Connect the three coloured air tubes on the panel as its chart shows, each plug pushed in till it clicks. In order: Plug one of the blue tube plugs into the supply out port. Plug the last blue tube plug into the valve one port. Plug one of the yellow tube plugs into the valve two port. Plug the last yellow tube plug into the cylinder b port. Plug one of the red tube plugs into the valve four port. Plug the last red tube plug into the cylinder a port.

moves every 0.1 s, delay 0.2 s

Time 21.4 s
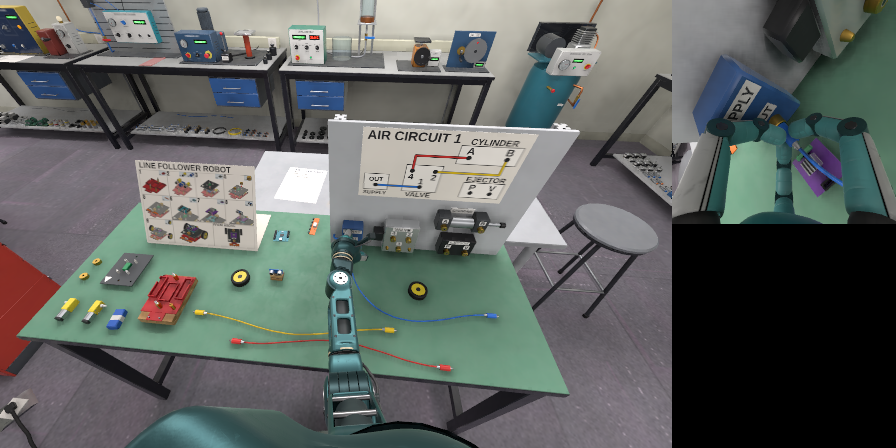C546 R510679394522567571503572431008t500494631i513507637m487508637e502644277 E541546

R500500499t500498502i501500500m499500500
R500500498t500497502
R500500497t500496502i502501500m498501500
R500500497t500496501i502501500m498501500
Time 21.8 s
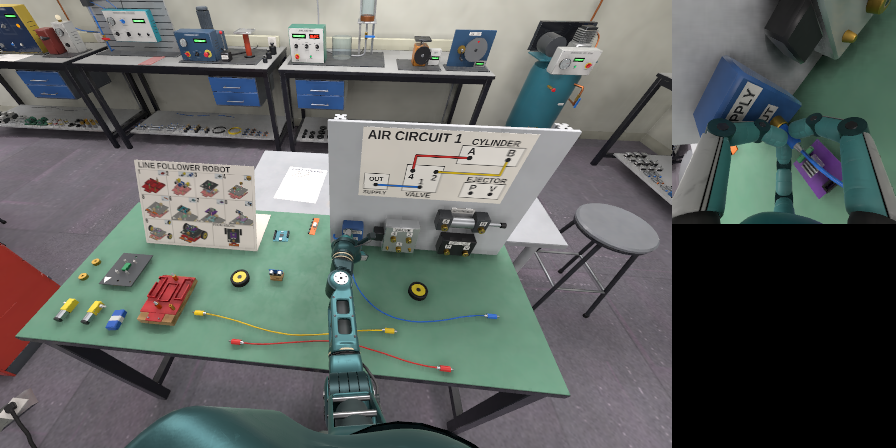C546 R510679394522567571503573431008t500494630i513508637m486508637e502644275 E541546

R500500496t500492502i505503500m495503500
Rt500486504i509505499m491505499
Rt500487504i507504500m494504500
Ri504502500
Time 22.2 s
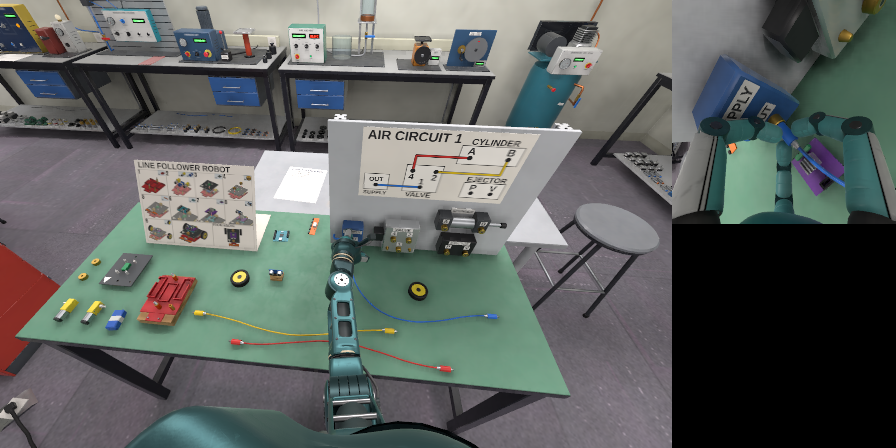C546 R510679392522567571503573431019t500487632i517510637m483510637e502644274 E541546

Rt500494503
R500499501t500494503
R501500497t500494503
R503501492t500494502
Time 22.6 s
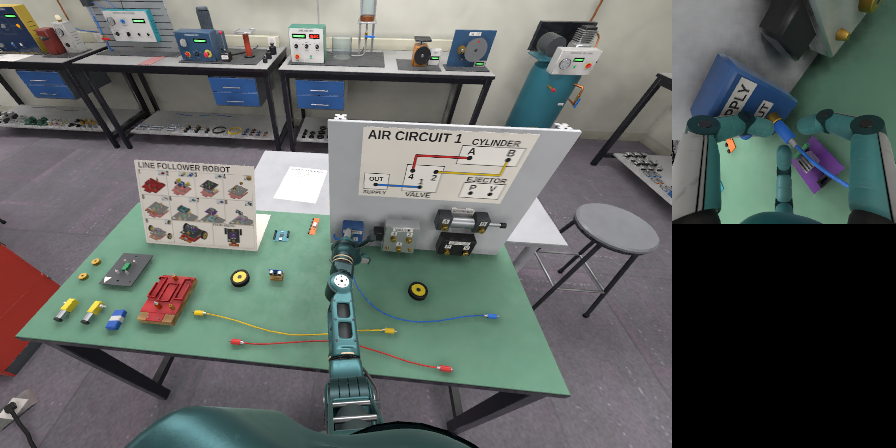C546 R510679392522567571503573431032t500478635i522513637m478513637e502645274 E541546

R506503486t500495501
R509501479t500500499
R509491468504500499500t500502499
R509482459507501497500t500503499
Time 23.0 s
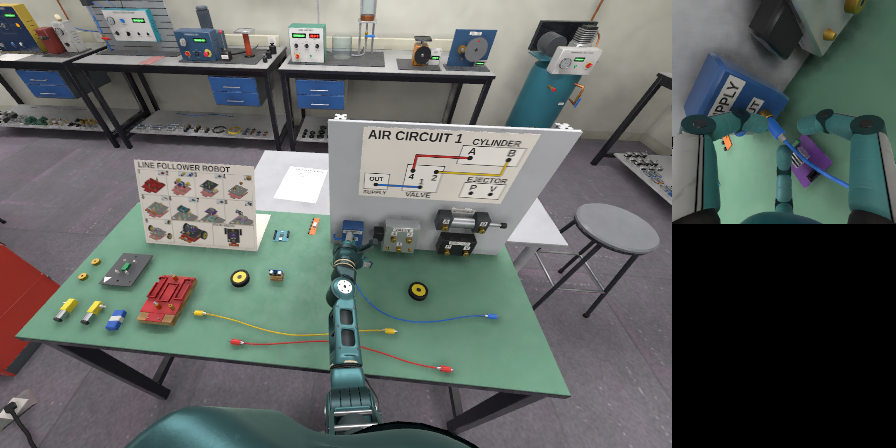C546 R512680387522567571503573431037t500471637i522513637m478513637e503646269 E541546

R515479455509500493500
R524480457508499490500
R533485463506497487500
R538487469504496486500
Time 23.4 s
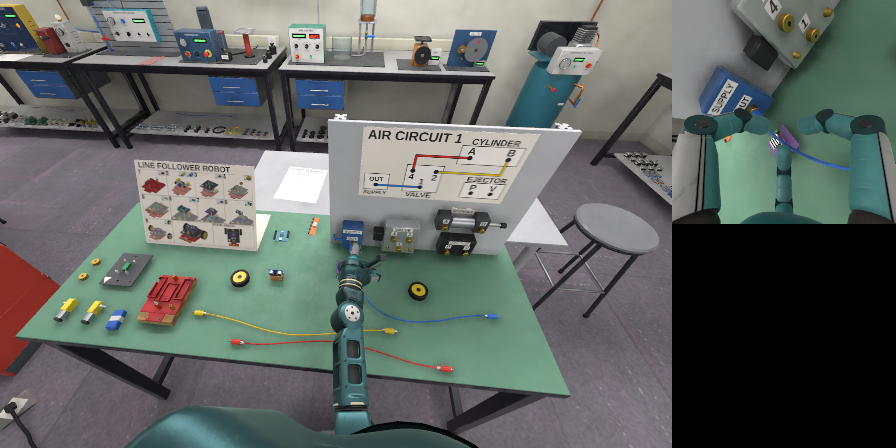C546 R517673371525558577509578439035t500474636i522513637m478513637e504651253 E541546

R538490476501495488500
R535493481497495489500
R535496484493496489500
R537497484490496489500
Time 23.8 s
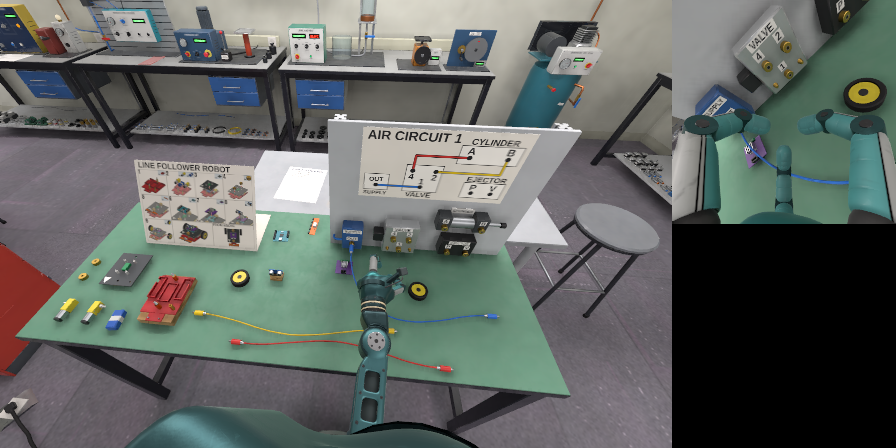C546 R532668359530550581526578443035t500474636i522513637m478513637e504653238 E541546

R540498486487496490500
R540499488484498491500
R538499490483499491500
R537499490483500492500
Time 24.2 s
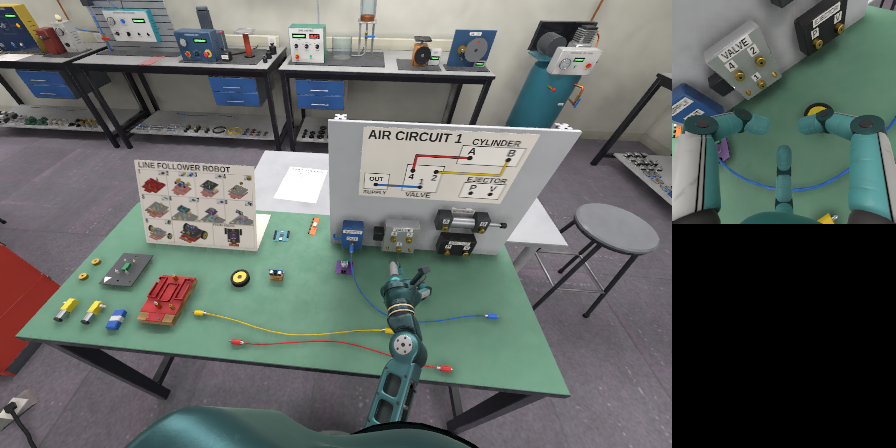C546 R548667353533557575541563434035t500474636i522513637m478513637e505653239 E541546

R535500491483502492500
R535500492482503493500
R534500493482503493500
R534500492482503494500
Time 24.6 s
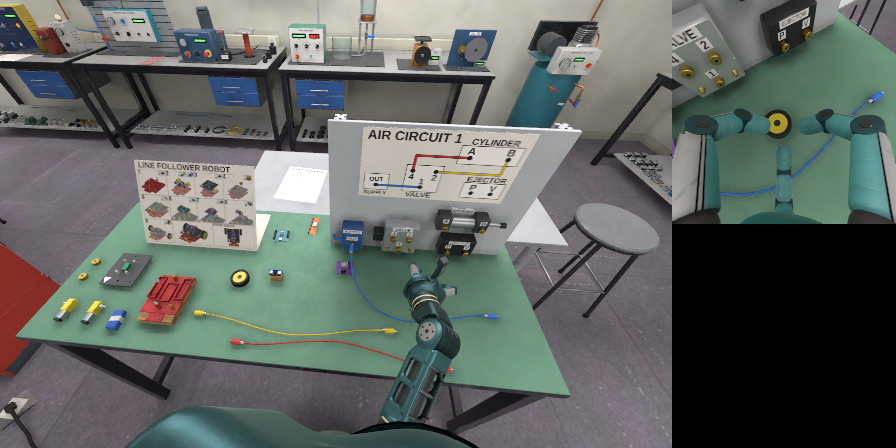C546 R563667348541569559546540421035t500474636i522513637m478513637e510652246 E541546

R533502493483504494500
R533503493483504494500
R533504493482504495500
R533505493482504495500
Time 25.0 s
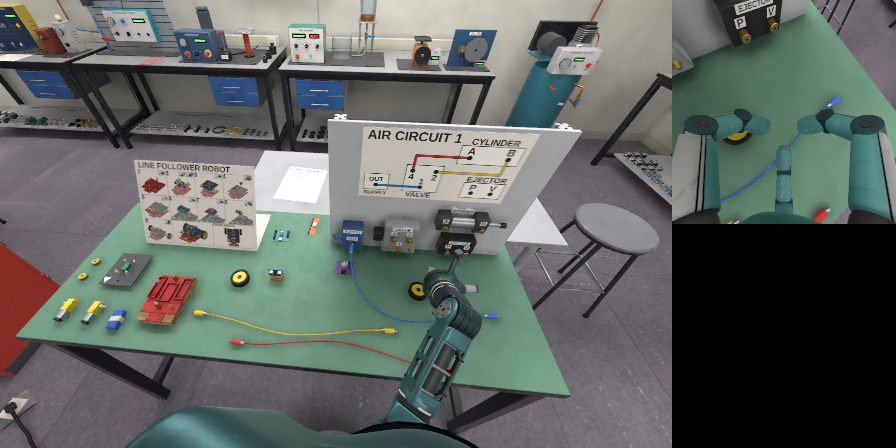C546 R577668344550578538544515412035t500474636i522513637m478513637e518649256 E541546

R533507494482505495500
R533510494482504496500
R531513494484504497500
R528516494486503498500
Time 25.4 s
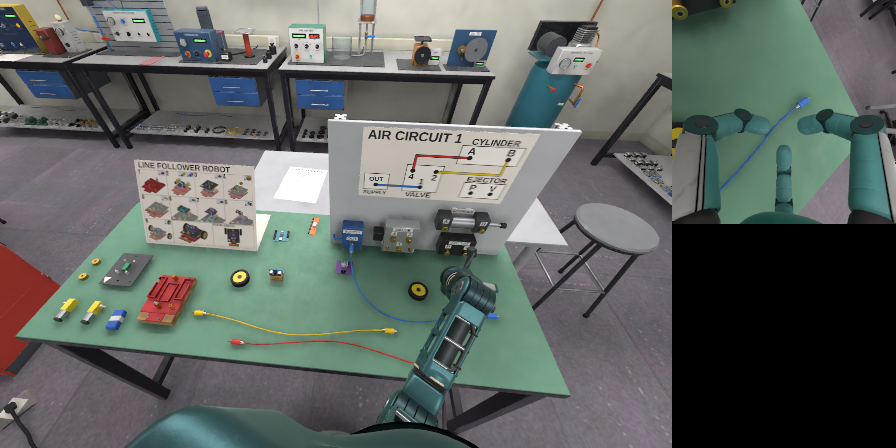C546 R591671341557581514539489408035t500474636i522513637m478513637e526645266 E541546

R522517496490502499500
R516515498494501500500
R508511499
hold
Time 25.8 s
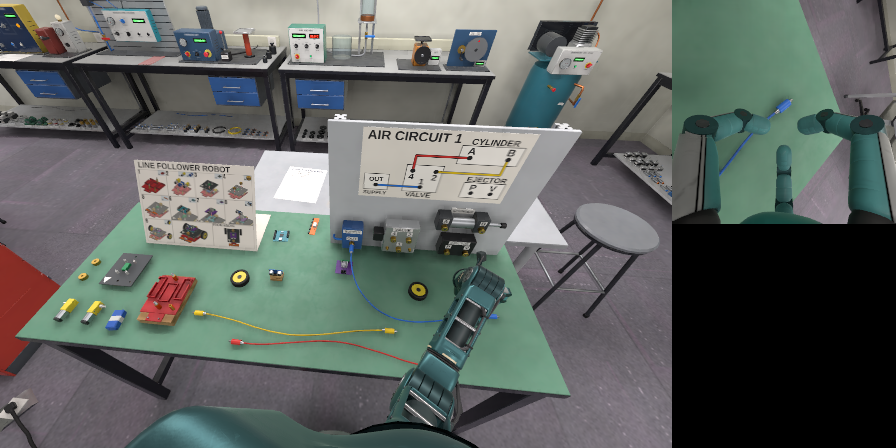C546 R602678338559581497535472411035t500474636i522513637m478513637e533639273 E541546

R500501500
hold
hold
R505505500500501500500
R513514500
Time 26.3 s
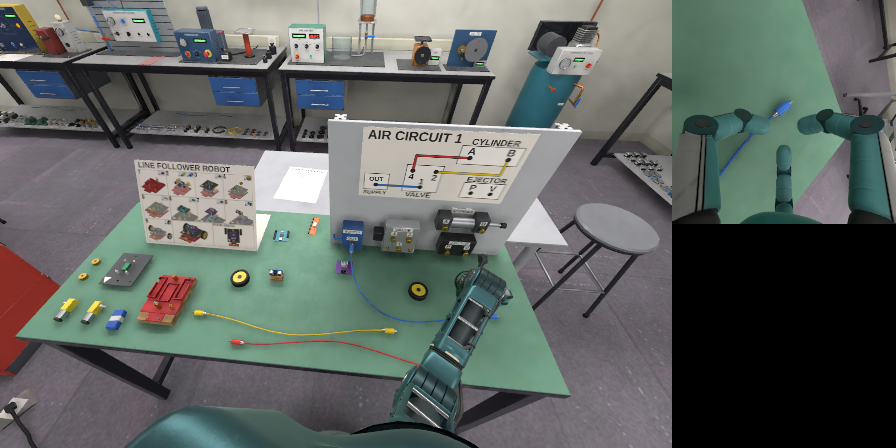C546 R604680338559581496535471411035t500474636i522513637m478513637e534638274 E541546

R519520500500502500500
R521522499500503500500i499500500m501499500
R517519499t500501500i498499499m502499499
R509514499t500503498i495497497m505497497
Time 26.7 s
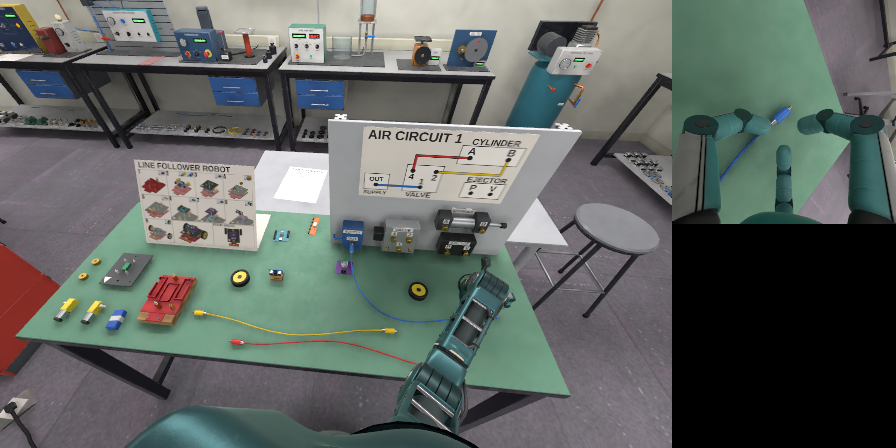C546 R608685338558581495533471410035t500474636i522513637m478513637e537637275 E541546

R503509499t500505500i496498500m504498500
R500506500i497498501m503498501
R500504500t500503501i497498501m503498501
R500503500t500503500i496498500m504498500
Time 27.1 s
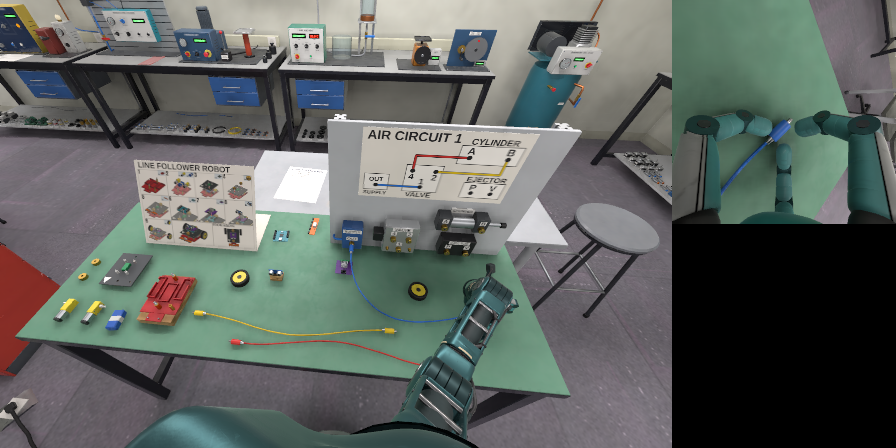C546 R613691337558581494532470410027t500477635i519511635m481511635e540634276 E541546

R500503500t500504500i496498500m504497500
Rt500504500i496498500m504498500
R500502500t500504500i496498500m504498500
Rt500504500i496498500m504498500
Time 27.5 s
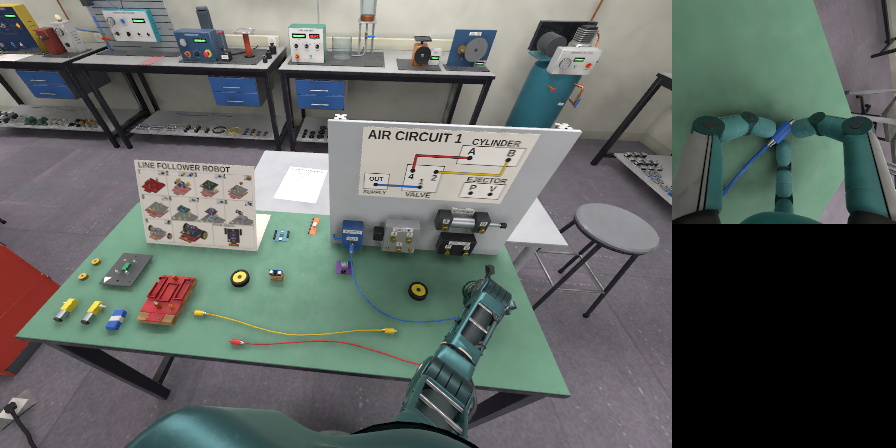C546 R613692337559581494532471410019t500482636i515509636m485509636e540634276 E541546

Rt500499500i496498500m500500499
Ri496498500m500500499
Rt500502499i499499499m503498498
Rt500505498i496498497m506496497
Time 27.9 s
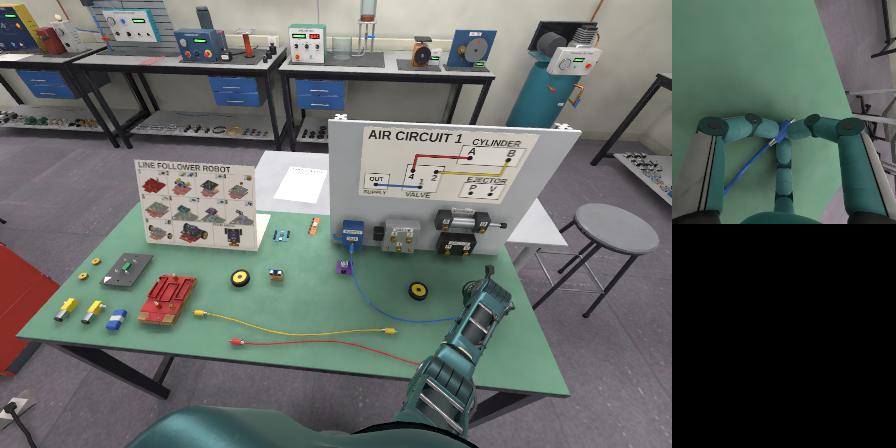C546 R613692337558581494532471410013t500484637i511506636m487507637e541634277 E541546

hold
Rm507496496
Rt500505497m507496495
Rt500506496m508495494
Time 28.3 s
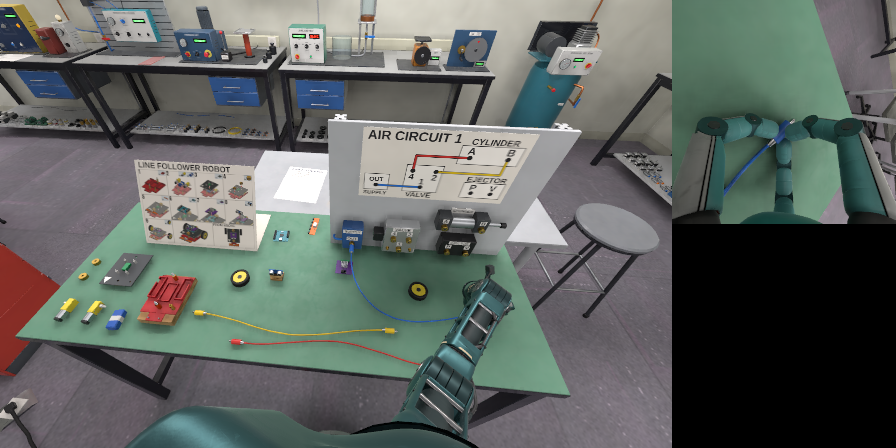C546 R613692337559581494532471410011t500484637i509505634m487507637e540634277 E541546

Ri498499500
R499498500t500507495i497499499m509494493
R497493501501500499500
R494483503502499498500i498499500
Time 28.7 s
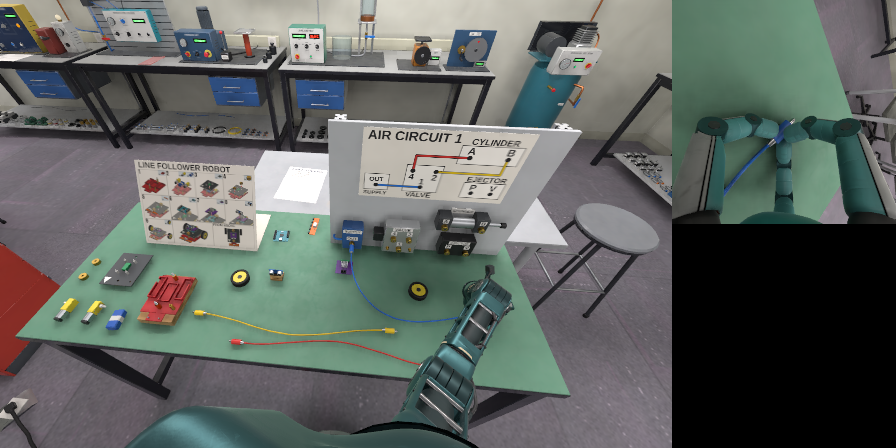C546 R613692337558581494532471410010t500484637i508504634m487507637e540634277 E541546

R490473504503498498500t500506496i500500501m508495494
R485466506503494497500i501501502m508495494
R479467507503489495500m508494493
R475470508503484494500t500507495i500500501m509494493
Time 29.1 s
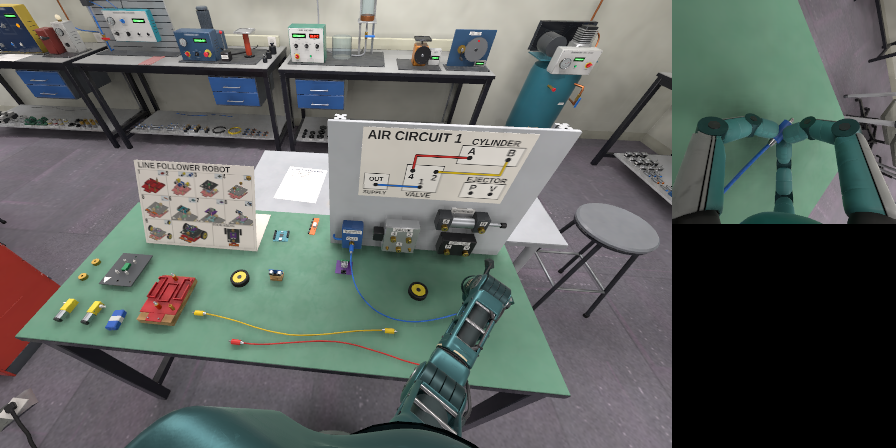C546 R610684339560580498533473410009t500484637i507504634m487507637e538636275 E541546

R473476507503482495500t500508494i498499500m510493492
R472481507502482495500m510493492
R470485508502482495500m510493491
R468488508502482496500m510493492
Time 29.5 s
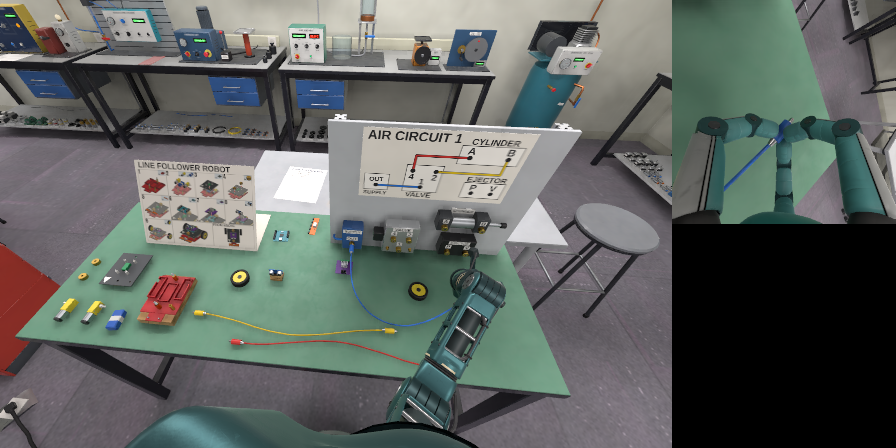C546 R600672342565575516551473418010t500484637i507504634m487507637e531641270 E541546

R467491508502481496500m510493492
R467494508501481496500m510492491
R466497508501481496500i499499500m510492492
R467499507501481496500m510492491
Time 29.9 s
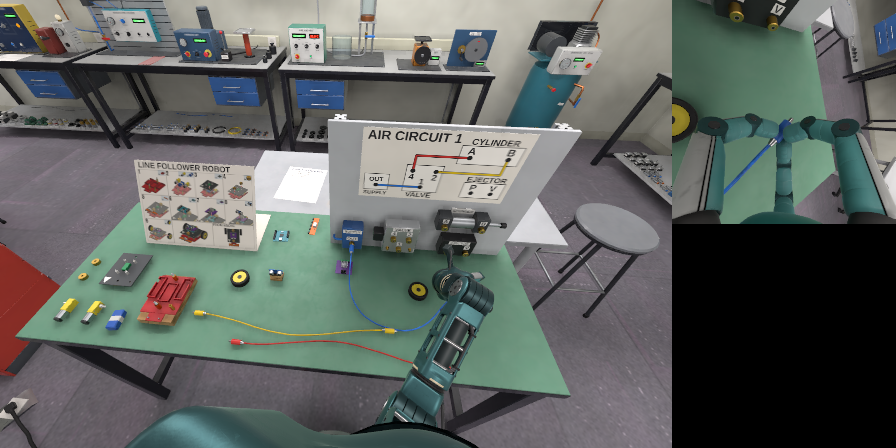C546 R586668346563570535569471434009t500484637i507504634m487507637e525645265 E541546

R467501508501481497500t500506495i501501501m507494493
R467502510501481497500t500507495m508493493
R468503512500481497500m507494493
R470505514500481497500m507493493
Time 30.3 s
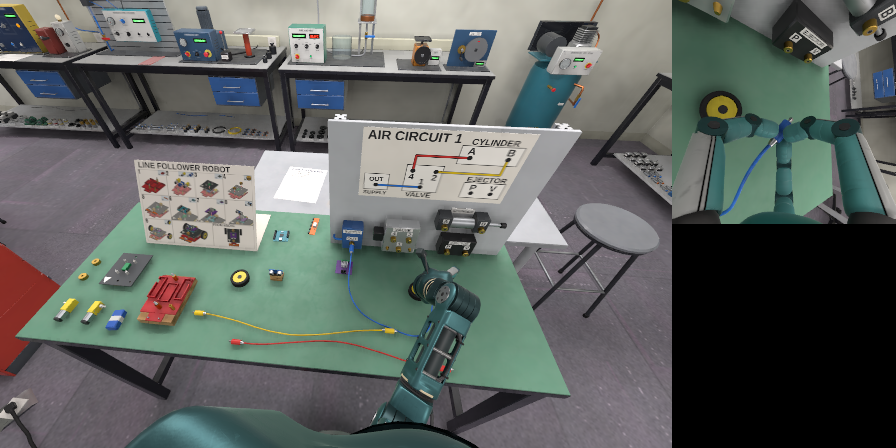C546 R572667350555566552583468454009t500484637i507504634m488507637e521647262 E541546

R472506516500481498500m508493493
R474508519500481498500m508493493
R476509522500481498500m508493493
R480512524499481499500m507493493
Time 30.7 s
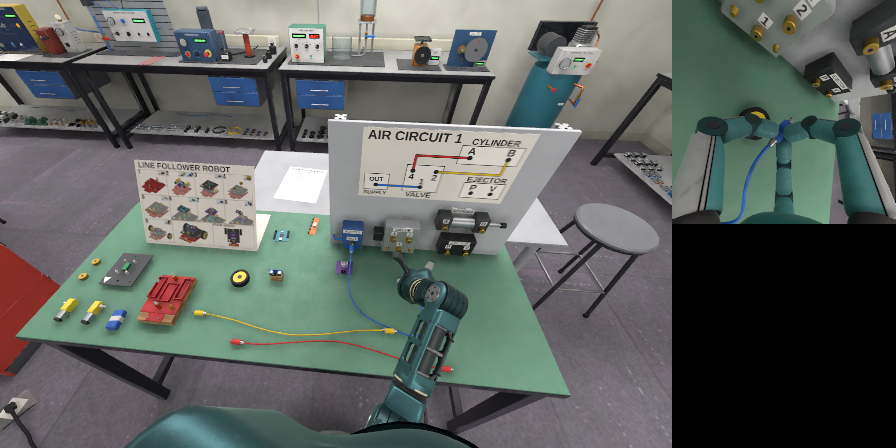C546 R559669357541564565591464478010t500484637i508505635m487507637e519648261 E541546

R484514527499481499500m507493493
R489515529498481499500m508493493
R492517530498481499500t500508494i500500501m509492492
R496515527498485500500i499499500m510492491
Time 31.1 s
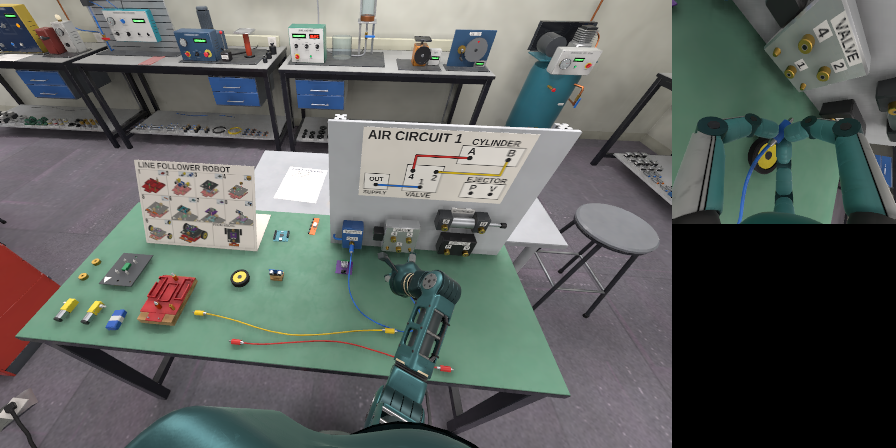C546 R551674368524563574592462503010t500484637i508505635m487507637e521645268 E541546

R498513523498490501500t500509493i498499500m510491491
R500510518497494500500m510491491
R501507513498497500500m510491491
R501504507499499500500m510491491
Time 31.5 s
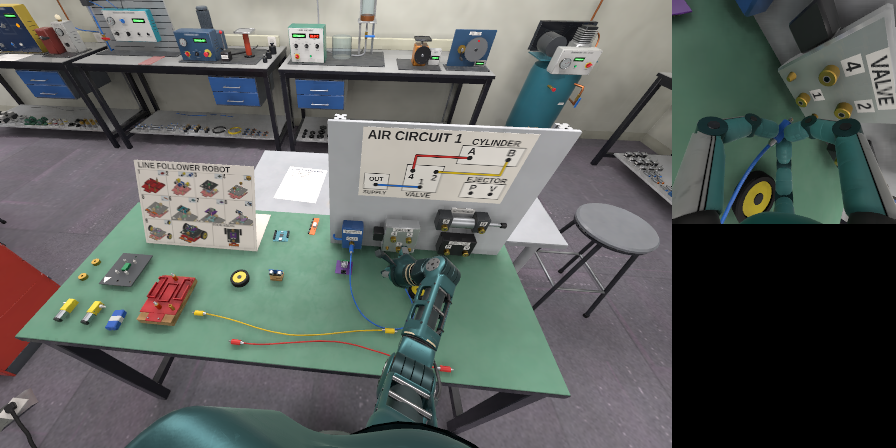C546 R549681378509566575590462522010t500484637i508505635m487507637e527638280 E541546

R500502502t500508494i500499500m509492492
Rt500507495m507493493
Rm507493493
Ri500500501m507493493
R502499504m508493493
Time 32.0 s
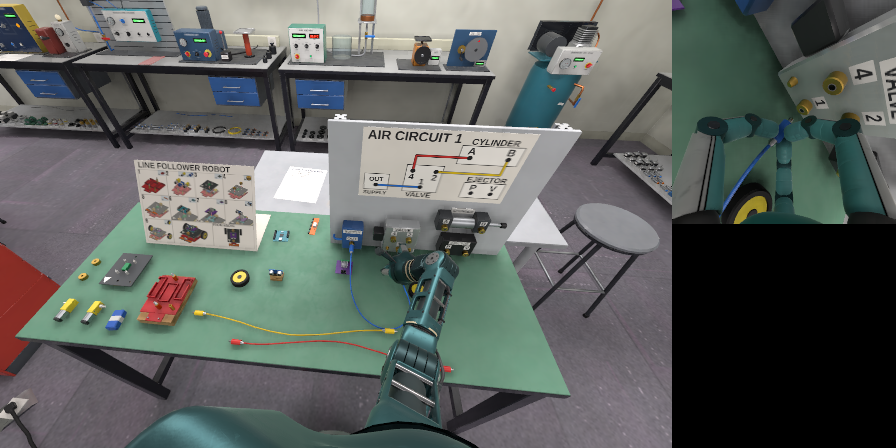C546 R549682381508567574590462524010t500484637i508505635m487507637e529634284 E541546

R504498510m508493493
R504497513m508493493
R502499510m507493493
R501500507m507493493
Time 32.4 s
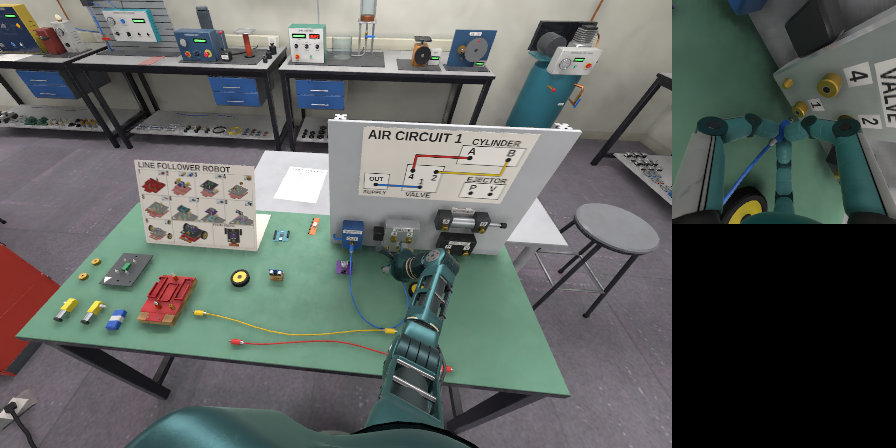C546 R550682384508567574590462524010t500484637i508505635m487507637e530632286 E541546

R500500505m508493493
R500499505m508493493
R500498506m508492493
R500498506t500508494i499499500m509492492
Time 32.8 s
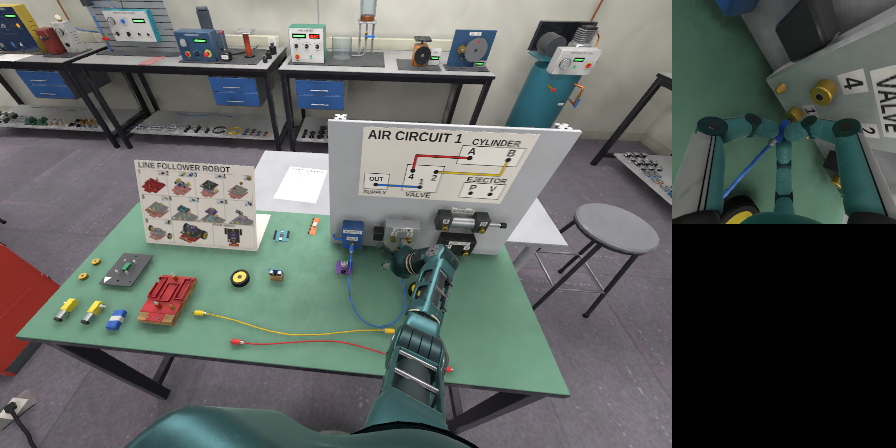C546 R550682386508567574590463524010t500484637i508505635m487507637e531629290 E541546

R500498506m510491491
R500498505i498499499m510491491
Rt500509494m510491492
Rm510491492
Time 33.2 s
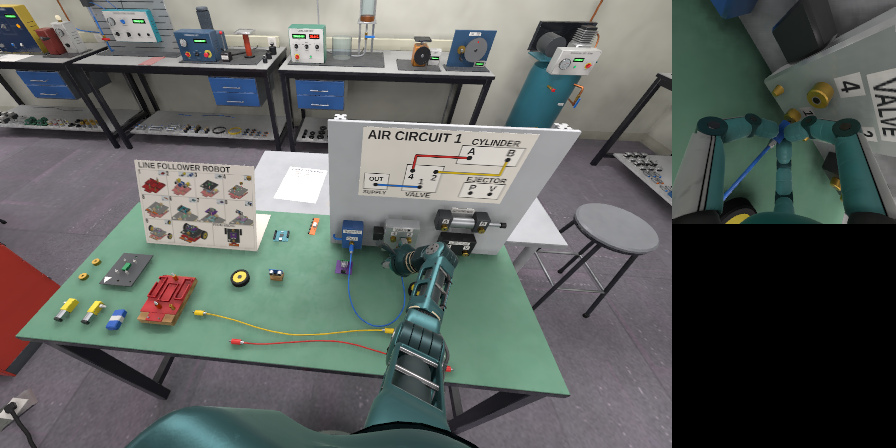C546 R550681387508567574590463524010t500484636i508505635m487507637e532628291 E541546

Ri499499500m509491491
Rm509491491
Rm509491491
Rm509491492
Rt500512491i494496497m513489488
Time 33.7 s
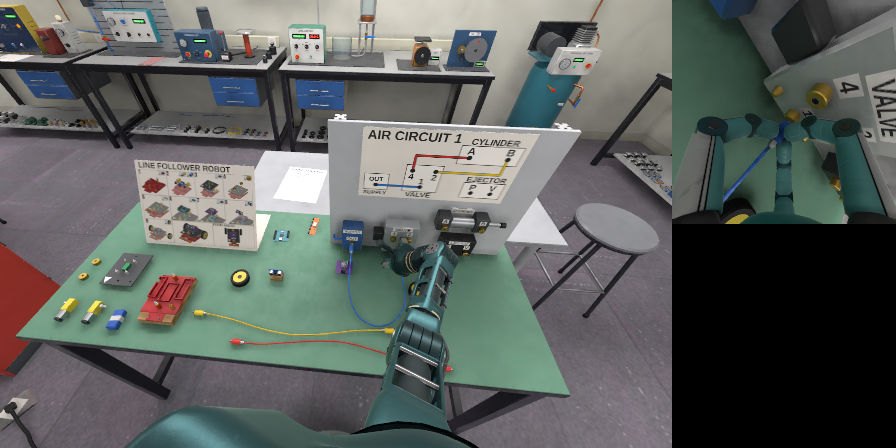C546 R550681388508567574590463524010t500484636i508505635m487507636e532628291 E541546

R499499502t500516487i488493491m519486481
Rt500518486i487492490m520485479
Rm520485479
Rt500518485m521485478
Ri489493493m521484478
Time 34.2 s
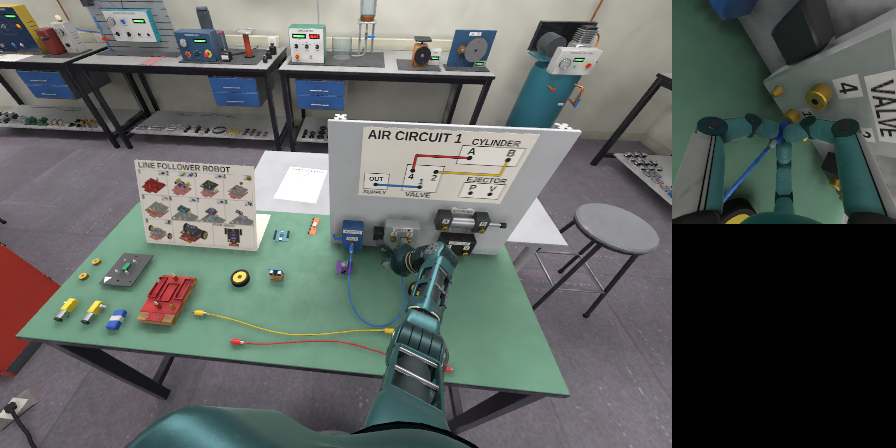C546 R550681387508567574590463524009t500484637i507504634m487507636e531628291 E541546

R500499503i490494494m521484478
R500499504m521484478
R500499505m521484478
R500499507i490494495m521484478
Rm521484477
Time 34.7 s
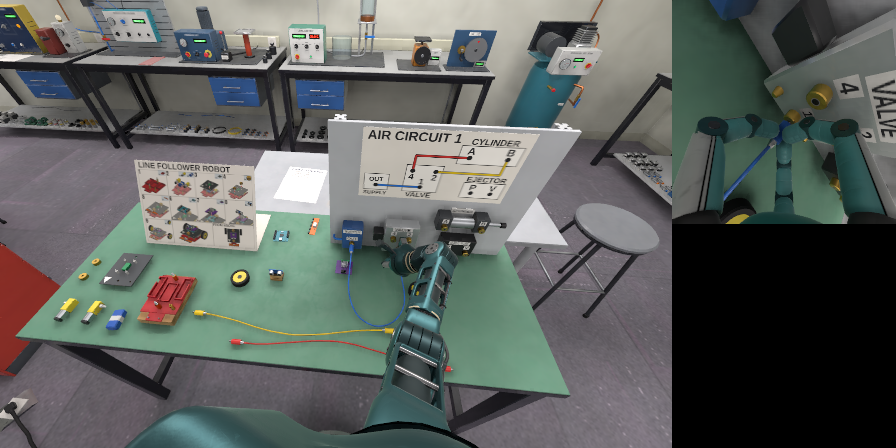C546 R550681387508567574590463524009t500485637i506504633m487507637e531628291 E541546

Ri491495495m521484477
R500499506t500518484i492495497m521484477
Ri493496498m521484477
Rt500518483i494496499m521484477
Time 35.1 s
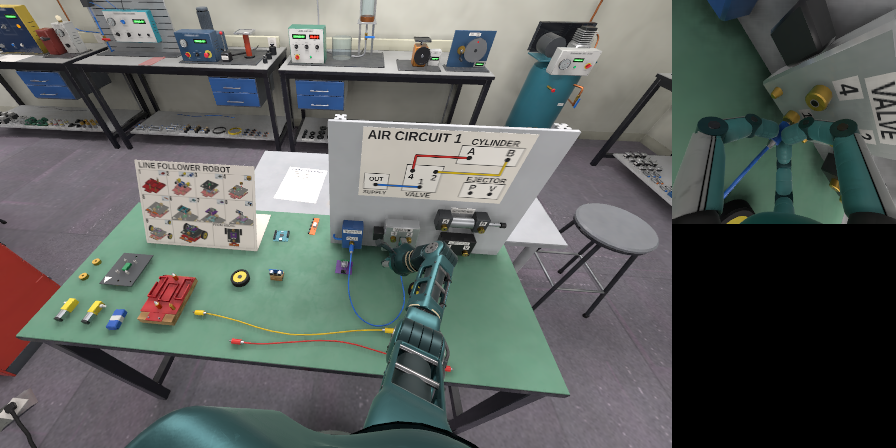C546 R550681388508567574590463524008t500485637i505503632m487507637e532627292 E541546

Ri495497500m521484477
Rm521483476
R500499505i495497501m521483477
R499499506i496497501m521483476
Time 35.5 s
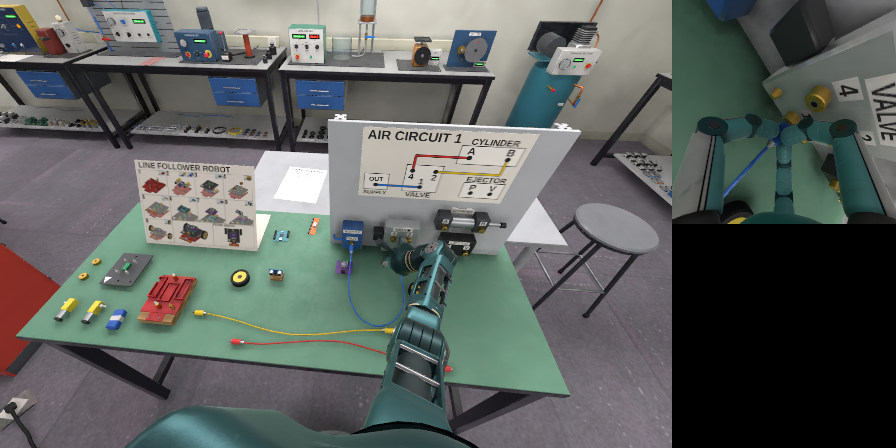C546 R550681388508567574590463524007t500485637i505503632m488507637e532627292 E541546

R499499507i496498502m521483476
R500499508m521483476
R500499508i497498503m520483477
R500499508m520483477
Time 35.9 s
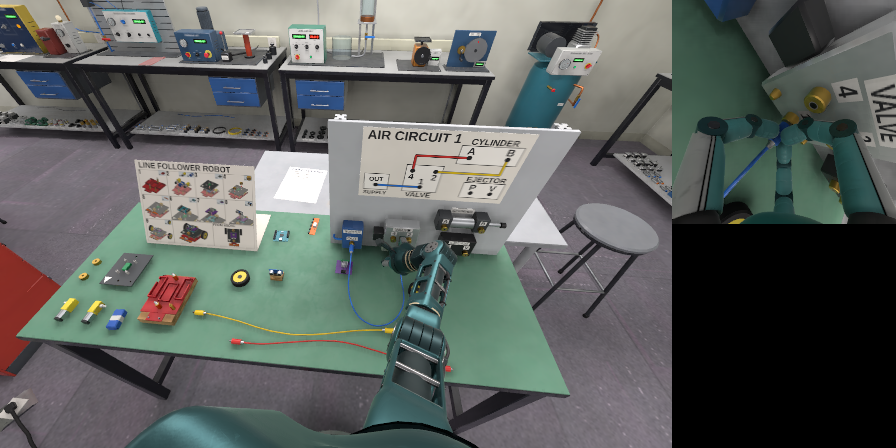C546 R550681389508567574590463524007t500485637i505503632m488507636e532627293 E541546

Ri498499503m520483476
Rt499518482i498499504m520483476
Rm520483476
Rm520483476
